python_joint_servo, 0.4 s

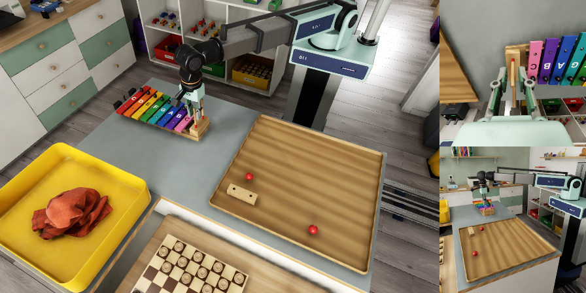R joints 27 94 137 137 0 -95 156, 703 -326 125, -1 0 -100, -4 -100 0, 21. Torso joints 607. Camera 1326 92 812, -58 -29 -76, -45 89 0
arm.servo_j([0.463, 1.647, 0.137, 0.137, -0.001, -1.654, 2.718])
arm.gripper.move(0.021)
torso.move(0.607)

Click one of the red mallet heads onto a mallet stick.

arm.servo_j([0.463, 1.682, 0.138, 0.138, -0.001, -1.689, 2.718])
